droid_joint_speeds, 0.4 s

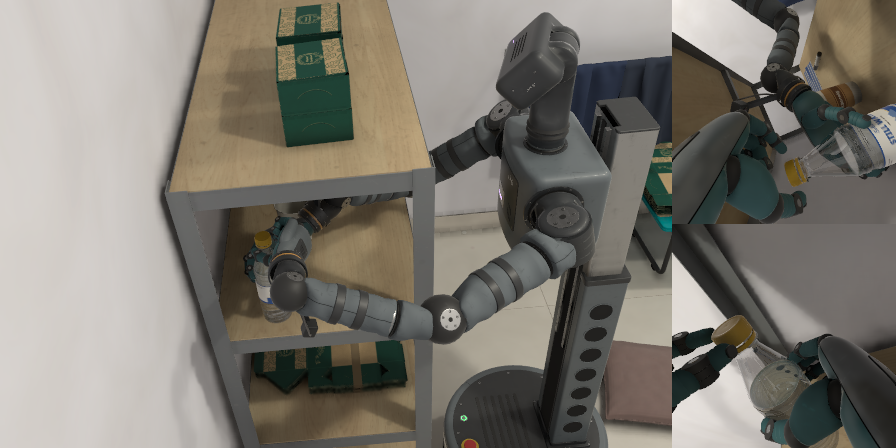R joints 52 11 -43 85 30 -48 87, 605 86 114, 23 87 -44, 97 -26 0, 53, tips 15 13 124, 21 79 125, 5 82 125, -13 81 121, -28 78 109. L joints 76 30 -39 50 123 -85 -142, 590 99 213, 65 -69 -31, 72 70 -3, 31, tips 15 -15 125, 15 -79 126, 7 -43 74, -10 -40 64, -22 -39 58. Torso joints 664. Camera 439 1040 1030, 2 -77 -64, -100 5 -8

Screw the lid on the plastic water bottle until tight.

[0.03, 0.00, 0.01, 0.00, 0.02, -0.03, 0.00, 0.60, 0.000, 0.000, 0.000, 0.000, 0.000, 0.000, 0.000, 0.000, 0.000, 0.000, 0.000, 0.000, 0.000, 0.000, 0.000, -0.07, 0.21, 0.11, 0.09, 0.06, -0.17, 0.00, 0.68, 0.000, 0.000, 0.000, 0.000, 0.000, 0.000, 0.000, 0.000, 0.000, 0.000, 0.000, 0.003, 0.000, 0.000, 0.000, 0.000]
